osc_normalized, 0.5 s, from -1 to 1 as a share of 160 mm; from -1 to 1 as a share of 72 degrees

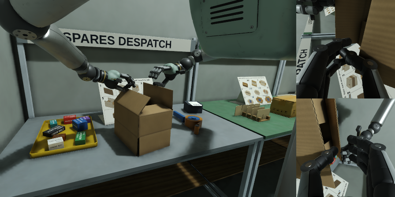R 528 -83 1139, -1 95 -30, -2 30 95, 20, tips 0 -25 145, 23 12 147, 0 14 147, -23 13 147. L 618 5 1100, 2 -95 -30, 1 31 -95, 0, tips 0 -3 140, 23 2 144, 0 -12 150, -23 2 144. Base. Camera -122 407 1247, 79 -55 -25, -56 -83 3

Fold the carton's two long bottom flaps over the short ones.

[0.001, 0.129, -0.108, 0.000, 0.000, 0.000, 0.98, 0.000, 0.076, -0.001, 0.000, -0.026, 0.001, 0.000, -0.035, 0.001, 0.000, -0.035, 0.001, 0.000, 0.000, 0.000, 0.000, 0.000, 0.000, 1.00, 0.000, 0.000, 0.000, 0.000, 0.000, 0.000, 0.000, 0.000, 0.000, 0.000, 0.000, 0.000, 0.000, 0.000, 0.000]
